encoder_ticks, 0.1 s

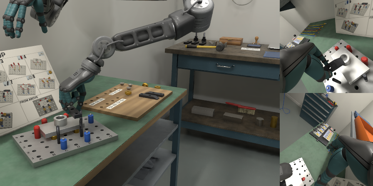R joints 47 7 -38 89 12 -93 37, 635 -48 371, 0 0 -100, 100 0 0, 96, tips 15 -12 123, 21 106 124, 4 106 125, -13 107 122. L joints 50 26 -78 77 44 -41 21, 582 43 120, 0 0 -100, -80 60 0, 9, tips 17 -30 124, 16 -64 125, 6 -45 63, -10 -43 56. Torso joints 553. Base. Camera 1303 565 471, -88 -35 -32, -38 93 1
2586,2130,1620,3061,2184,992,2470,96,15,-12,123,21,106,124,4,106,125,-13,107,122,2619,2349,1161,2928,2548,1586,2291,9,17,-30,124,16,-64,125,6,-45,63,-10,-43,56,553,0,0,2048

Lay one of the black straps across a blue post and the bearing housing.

2586,2130,1620,3060,2184,992,2470,96,15,-12,123,21,106,124,4,106,125,-13,107,122,2640,2258,1180,2784,2533,1592,2312,0,20,-60,111,20,-35,112,6,-44,64,-10,-43,56,553,0,0,2048
